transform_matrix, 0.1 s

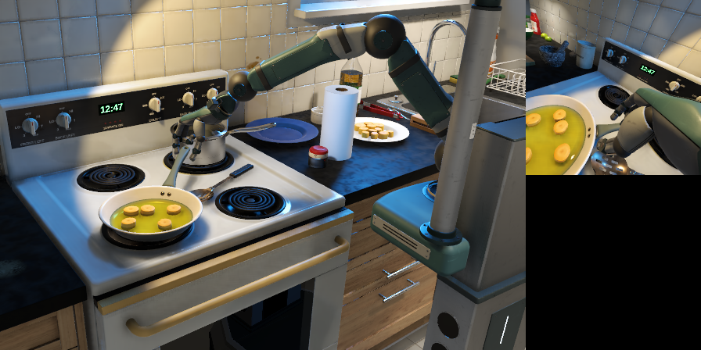R 516 509 159, -11 36 -93, 95 33 1, 27, tips 15 18 124, 15 76 125, 7 44 74. Base. Camera -722 1067 725, 76 -49 -42, -53 -85 4
matrix: -0.306 0.945 -0.114 0.516 0.873 0.327 0.362 0.509 0.380 0.011 -0.925 0.159; gripper: 0.027; thumb: 0.015 0.018 0.124; index: 0.015 0.076 0.125; middle: 0.007 0.044 0.074
base: 0.000 0.000 0.000

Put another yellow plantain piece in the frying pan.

matrix: -0.269 0.958 -0.096 0.522 0.892 0.285 0.351 0.454 0.363 0.009 -0.932 0.173
